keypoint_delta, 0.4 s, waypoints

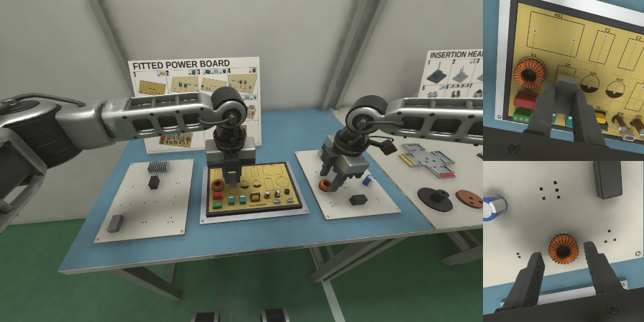R 248 391 306, 0 100 0, 10 0 -99, 46. L -25 371 297, 0 100 0, 99 0 10, 20. Base. Head -2 46. Camera 436, 0 72 70, 100 0 0

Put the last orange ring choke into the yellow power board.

R500516500 L500522500481499498520499502 B500500500
